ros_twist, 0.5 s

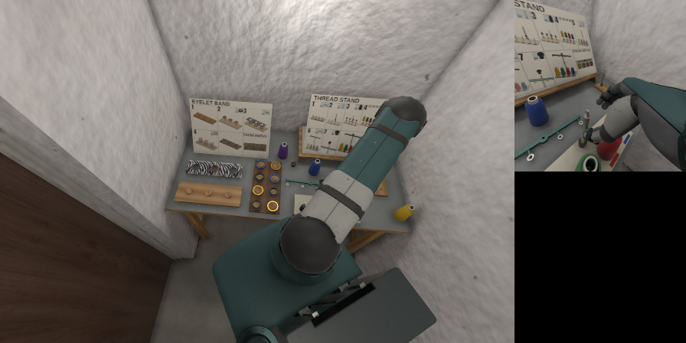R 253 -364 180, 49 -13 -86, -15 -99 6, 55, tips 15 12 125, 21 82 126, 4 82 125. Base. Camera 1 143 1073, 46 -23 -86, -44 -90 0

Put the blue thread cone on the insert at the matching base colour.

twist: {linear: {x: 0.197, y: -0.068, z: -0.039}, angular: {x: 0.10, y: -0.06, z: 0.21}}
gripper: {position: 0.055}
thumb: {thumb_x: 0.000, thumb_y: 0.000, thumb_z: 0.000}
index: {index_x: 0.000, index_y: 0.000, index_z: 0.000}
middle: {middle_x: 0.000, middle_y: 0.000, middle_z: 0.000}
cmd_vel: {linear: {x: 0.000, y: 0.000}, angular: {z: 0.000}}
